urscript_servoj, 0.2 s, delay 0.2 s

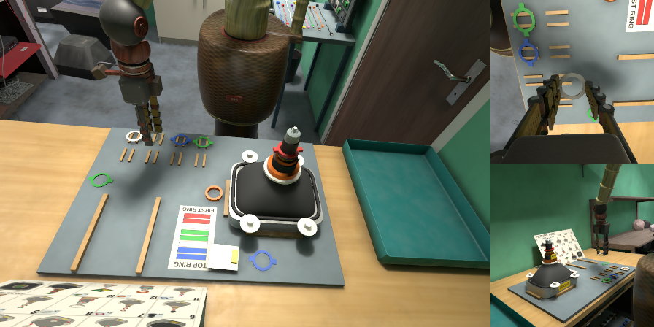R joints 18 19 32 92 0 36 -116, 558 -176 912, 0 0 -100, 99 13 0, 42. Torso joints 253. Base. Camera 1040 96 1400, -66 -1 -75, -13 99 10
servoj([0.3224, 0.3348, 0.5660, 1.6119, -0.0015, 0.6240, -2.0209])
rq_move(174)
set_torso([0.253])
set_base([0.000, 0.000, 0.0000])

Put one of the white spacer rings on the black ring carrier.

servoj([0.1689, 0.2468, 0.5208, 1.6426, 0.0102, 0.7326, -1.8760])
rq_move(189)
